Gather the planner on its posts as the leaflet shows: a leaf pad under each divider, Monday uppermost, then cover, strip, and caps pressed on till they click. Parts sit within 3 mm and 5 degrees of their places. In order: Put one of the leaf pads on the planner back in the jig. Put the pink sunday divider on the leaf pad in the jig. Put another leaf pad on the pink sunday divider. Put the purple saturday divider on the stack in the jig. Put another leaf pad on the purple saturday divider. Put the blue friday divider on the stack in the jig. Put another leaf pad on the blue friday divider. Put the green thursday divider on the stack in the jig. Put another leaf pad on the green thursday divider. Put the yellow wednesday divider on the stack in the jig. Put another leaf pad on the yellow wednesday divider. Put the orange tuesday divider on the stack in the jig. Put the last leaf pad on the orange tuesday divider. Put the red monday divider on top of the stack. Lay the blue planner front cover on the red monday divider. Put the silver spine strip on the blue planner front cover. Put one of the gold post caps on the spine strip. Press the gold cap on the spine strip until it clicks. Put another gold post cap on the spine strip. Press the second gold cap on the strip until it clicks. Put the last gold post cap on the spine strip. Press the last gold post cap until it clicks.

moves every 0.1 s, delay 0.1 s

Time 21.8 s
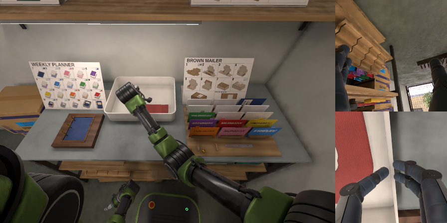C553 R458654366500600500499500400009t500487645i512513646m488513646e511629287 L412765270452587514448484416126t500575645i512426647m488426647e444654221 E506553

R524457502500500505500
R540461503500500507500
R553468504500501508500
R561475505500501508500
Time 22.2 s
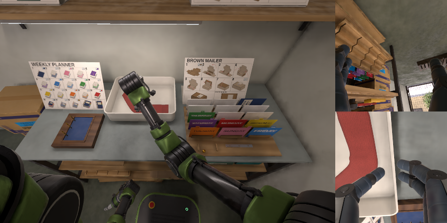C553 R464641366495600501499501400020t500481645i512518646m488518646e514628290 L412765270452587514448484416126t500575645i512426647m488426647e444654221 E506553

R565480506500500507500
R566485506500500507500
R566490506500500507500
R567493506500500508500
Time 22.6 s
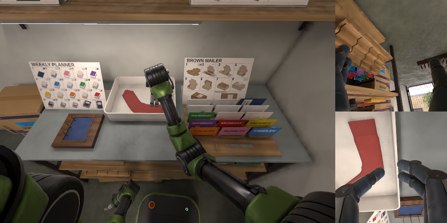C553 R485634368486599501499501400020t500481645i512518646m488518646e525633292 L412765270452587514448484416126t500575645i512426647m488426647e444654221 E506553

R567495506500499508500
R567497506500499509500
R567500506500499509500
R567505506500500509500
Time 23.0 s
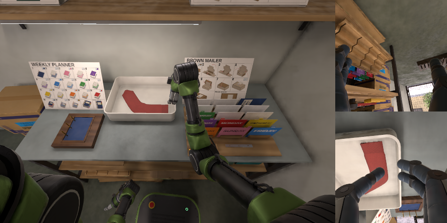C553 R507632371477597501499501400020t500481645i512518646m488518646e538637293 L412765270452587514448484416126t500575645i512426647m488426647e444654221 E506553

R566510506500500509500
R562517506500500508500
R557523505499499508500
R544528504499499508500
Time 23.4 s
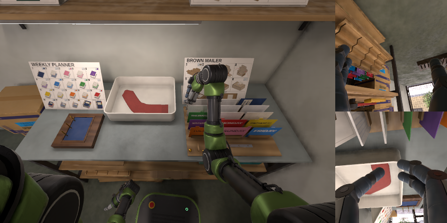C553 R528635373467594501499501400020t500481645i512518646m488518646e551640291 L411765270452587514448484416126t500575645i512426647m488426647e444654221 E506553

R531528502500499507500
R516520501
R507510500
R502503499
